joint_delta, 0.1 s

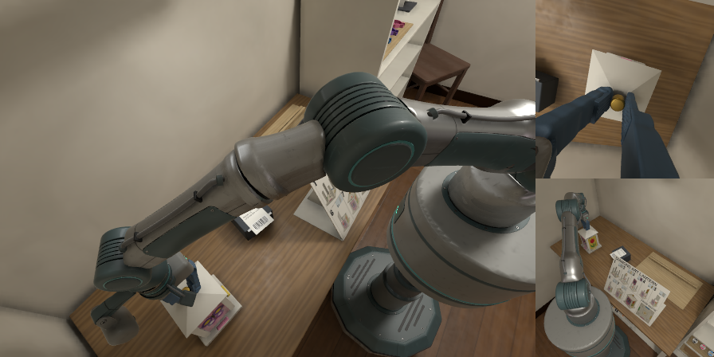R joints -55 62 57 1 61 58, 450 598 214, 0 1 -100, 7 100 1, 20. Torso joints 330. Base. Camera 178 533 823, 44 -40 -80, -76 -65 -9

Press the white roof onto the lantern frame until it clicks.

R500510498500493500480 B500500500
